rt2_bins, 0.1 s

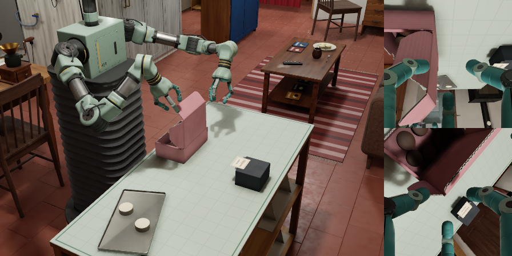R 522 -113 288, 29 42 -86, 89 23 41, 57, tips 0 -36 147, 32 18 147, -33 18 146. L 594 157 215, 4 -55 -83, 86 44 -25, 56, tips 0 36 147, 32 -18 147, -32 -18 146. Base. Camera 1350 -1463 1097, -42 76 -50, 88 48 -1

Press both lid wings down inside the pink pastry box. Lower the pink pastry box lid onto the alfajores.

0 139 123 116 132 134 137 154 128 128 128 128 128 128 128 128 128 128 128 128 128 128 128 153 128 128 128 128 128 128 128 128 128 128 128 128
